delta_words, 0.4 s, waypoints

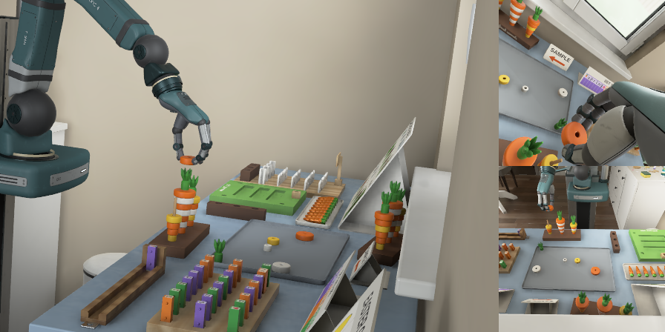R -97 309 1735, 1 100 1, 83 0 -56, 30, tips 15 24 124, 25 68 125, 6 70 125. Base. Camera 515, 2 18 98, 100 -10 0

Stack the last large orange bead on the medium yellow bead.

R left 20 down 60 near 23 cw 3 close 15t502512497i499493498m501495498
